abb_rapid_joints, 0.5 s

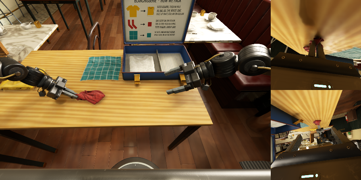R joints 96 58 -107 119 -24 20 73, 475 -149 167, 6 85 -53, -100 7 0, 100. L joints 93 60 -120 92 -38 34 40, 504 342 19, 1 -66 -75, 100 1 0, 5. Torso joints 649. Base. Head 0 52. Camera 125 0 558, 61 0 -79, 0 -100 0
T_ROB_R: MoveAbsJ [96.5,57.7,-107.1,119.0,-23.5,19.8,73.4], vmax, fine, tool0;
T_ROB_R: g_MoveTo 100.2;
T_ROB_L: MoveAbsJ [93.5,60.3,-120.3,92.1,-37.5,34.5,40.2], vmax, fine, tool0;
T_ROB_L: g_MoveTo 5.3;
Set_torso [649.2];
Set_base [0.0,0.0,0.0];
Set_head [0.1,52.1];

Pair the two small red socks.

T_ROB_L: MoveAbsJ [100.7,55.3,-121.3,98.0,-48.1,24.1,44.9], vmax, fine, tool0;
T_ROB_L: g_MoveTo 0.1;
